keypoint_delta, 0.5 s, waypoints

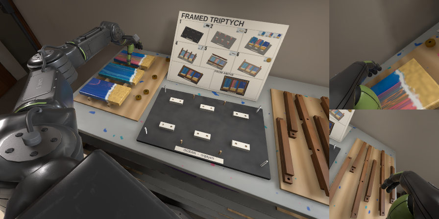R 462 285 98, -1 100 -1, 60 1 80, 66, tips 15 6 124, 24 87 125, 6 87 126, -10 40 66, -21 39 60. L -158 446 750, 5 99 13, -34 14 -93, 96, tips 15 22 118, 21 -115 118, 4 -116 120, -12 -116 116, -28 -114 96. Base. Head 37 50. Camera 497, 0 77 64, 100 0 0

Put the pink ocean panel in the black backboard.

R500500500503500504497500496t500500500i500500500m500500500r500500500l501500499 L503509507499499499501499499t500488506i500511506m500512505r500513505l500511508 E499500
